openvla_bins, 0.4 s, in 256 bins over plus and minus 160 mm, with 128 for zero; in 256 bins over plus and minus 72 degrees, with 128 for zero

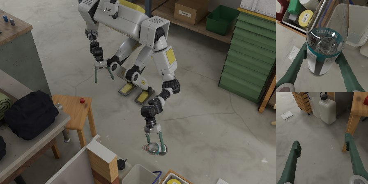R -264 -96 2169, 26 94 -24, -95 21 -22, 123. L 120 362 1718, 22 97 10, -85 14 51, 69. Camera 1923, 0 -71 -70

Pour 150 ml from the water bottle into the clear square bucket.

128 128 128 128 128 128 254 70 82 128 121 123 145 121
